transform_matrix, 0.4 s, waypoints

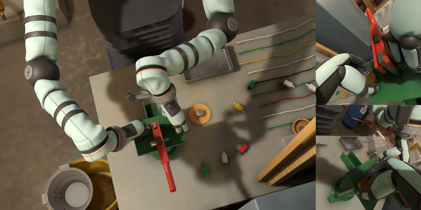R 572 -104 218, 0 1 -100, -28 96 1, 23, tips 14 21 105, 20 57 105, 5 56 106. L 571 7 216, 0 -1 -100, -92 -39 0, 23, tips 12 -22 104, 20 -57 105, 5 -58 105. Base. Camera 879 -21 1303, -33 0 -94, 26 96 -9
right matrix: -0.960 -0.281 -0.004 0.572 -0.281 0.960 0.008 -0.104 0.002 0.008 -1.000 0.218; gripper: 0.023; thumb: 0.014 0.021 0.105; index: 0.020 0.057 0.105; middle: 0.005 0.056 0.106
left matrix: 0.393 -0.919 0.002 0.571 -0.919 -0.393 -0.014 0.007 0.014 0.004 -1.000 0.216; gripper: 0.023; thumb: 0.012 -0.022 0.104; index: 0.020 -0.057 0.105; middle: 0.005 -0.058 0.105
base: 0.000 0.000 0.000

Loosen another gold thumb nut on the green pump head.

right matrix: -0.914 0.407 -0.004 0.572 0.407 0.914 0.001 -0.105 0.005 -0.001 -1.000 0.218; gripper: 0.031; thumb: 0.014 0.016 0.105; index: 0.020 0.061 0.106; middle: 0.005 0.062 0.106
left matrix: -0.283 -0.959 -0.005 0.570 -0.959 0.283 -0.006 0.008 0.007 0.003 -1.000 0.217; gripper: 0.029; thumb: 0.012 -0.018 0.104; index: 0.020 -0.060 0.105; middle: 0.005 -0.061 0.105
